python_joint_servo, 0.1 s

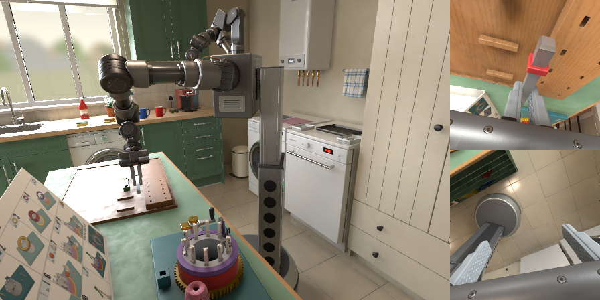R joints -37 146 60 137 -60 31 160, 371 -228 347, 0 0 -100, 50 -87 0, 110. L joints 100 43 -141 112 -81 -3 -79, 350 491 75, -32 47 -82, -81 -58 -1, 11. Torso joints 844. Base. Camera -225 1269 482, 26 -92 -31, -96 -26 -4
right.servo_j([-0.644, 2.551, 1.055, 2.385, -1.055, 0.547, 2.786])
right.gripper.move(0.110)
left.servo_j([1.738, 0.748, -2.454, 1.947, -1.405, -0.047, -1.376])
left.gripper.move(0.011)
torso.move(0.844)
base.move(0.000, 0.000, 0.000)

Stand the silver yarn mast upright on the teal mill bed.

right.servo_j([-0.641, 2.553, 1.057, 2.383, -1.054, 0.552, 2.787])
left.servo_j([1.757, 0.702, -2.463, 2.077, -1.396, -0.022, -1.224])
left.gripper.move(0.000)
torso.move(0.842)
